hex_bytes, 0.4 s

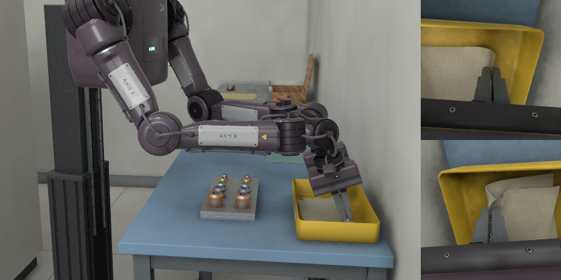R 318 450 1131, 34 94 -3, -93 34 10, 2. L 337 450 1312, 34 94 -3, 93 -34 -11, 2. Base. Camera 493, 0 23 97, 100 0 0

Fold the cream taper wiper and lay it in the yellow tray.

7FB714926800800800F697FE8EA91E800800800FFF800800800
